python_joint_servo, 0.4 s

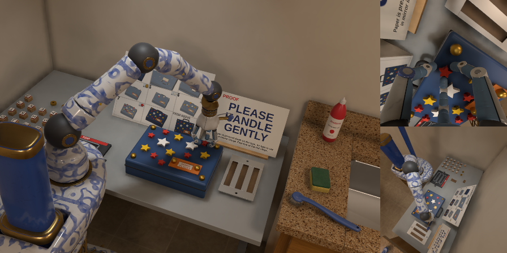R joints 41 49 -8 82 10 48 132, 450 -393 100, 3 -1 -100, -100 7 -4, 32, tips 0 -24 147, 21 12 147, -21 12 147. Torso joints 581. Base. Camera -831 -570 1215, 76 15 -63, 26 -96 9
arm.servo_j([0.710, 0.858, -0.139, 1.429, 0.169, 0.837, 2.302])
arm.gripper.move(0.032)
arm.move_thumb(0.000, -0.024, 0.147)
arm.move_index(0.021, 0.012, 0.147)
arm.move_middle(-0.021, 0.012, 0.147)
torso.move(0.581)
base.move(0.000, 0.000, 0.000)

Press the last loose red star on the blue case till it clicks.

arm.servo_j([0.700, 0.830, -0.146, 1.431, 0.168, 0.864, 2.308])
arm.move_thumb(0.000, -0.023, 0.147)
arm.move_index(0.020, 0.012, 0.147)
